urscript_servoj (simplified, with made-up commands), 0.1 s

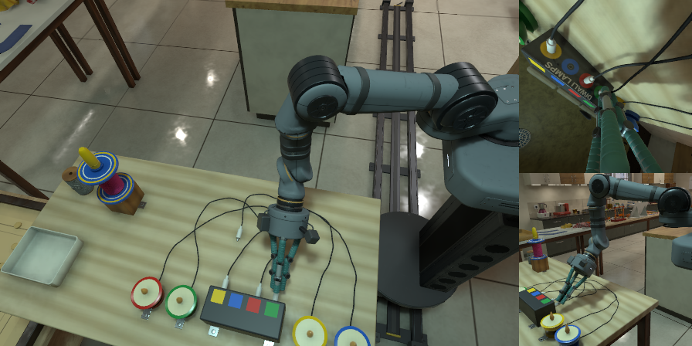R joints -27 5 69 112 96 58 -106, 484 414 52, -2 76 -65, 1 -65 -76, 9. Torso joints 826. Base. Camera 418 605 855, 20 -52 -83, -96 -26 -7
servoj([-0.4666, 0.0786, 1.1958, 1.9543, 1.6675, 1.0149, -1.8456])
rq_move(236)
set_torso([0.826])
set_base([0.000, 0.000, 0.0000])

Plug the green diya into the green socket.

servoj([-0.4930, 0.0656, 1.2054, 1.9206, 1.6848, 1.0114, -1.8221])
rq_move(255)
set_base([0.000, 0.000, -0.0005])
